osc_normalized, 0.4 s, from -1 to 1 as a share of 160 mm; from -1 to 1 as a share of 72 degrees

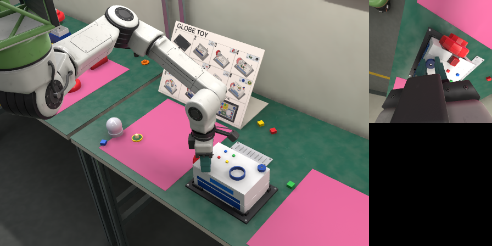R 719 -102 110, 0 0 -100, 69 73 0, 23. Base. Camera 142 -854 1068, 43 64 -64, 78 -62 -8

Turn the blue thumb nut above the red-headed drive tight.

[-0.001, 0.001, 0.005, 0.000, 0.000, -0.009, 0.24, 0.000, 0.000, 0.000]
